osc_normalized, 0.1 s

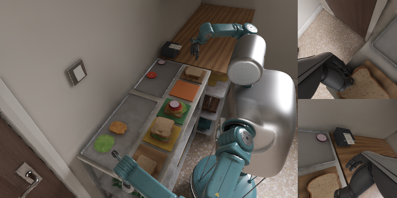R 441 -397 138, -6 16 -99, 54 -82 -17, 67, tips 15 6 124, 21 88 125, 4 88 125. L 427 445 28, -6 -69 -72, -6 -72 70, 4, tips 16 -38 123, 21 -56 124, 4 -59 124. Base. Camera 198 718 864, 34 -62 -71, -90 -44 -4

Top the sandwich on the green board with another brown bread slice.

[0.000, 0.000, 0.000, 0.000, 0.000, 0.000, -0.41, 0.000, 0.000, 0.000, 0.000, 0.000, 0.000, 0.000, 0.000, 0.000, 0.000, -0.008, 0.032, 0.000, 0.000, 0.000, 1.00, -0.002, 0.009, 0.005, 0.001, -0.009, 0.007, 0.000, 0.000, 0.000, 0.000, 0.000, 0.000]
